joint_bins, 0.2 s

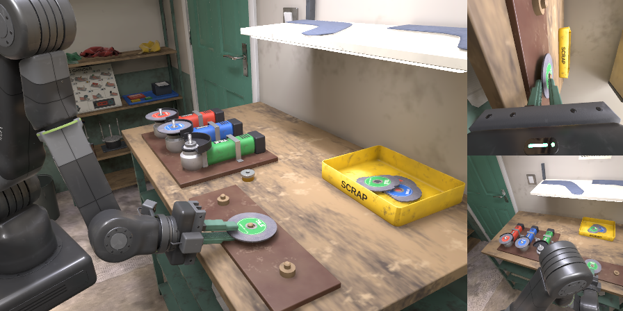R joints 72 43 120 -60 -62 105, 343 -430 34, 90 -30 -32, 31 -10 95, 12. Torso joints 360. Base. Camera -53 -884 474, 62 67 -42, 71 -70 -7

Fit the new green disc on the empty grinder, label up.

129 131 128 131 116 124 29 128 128 128 128
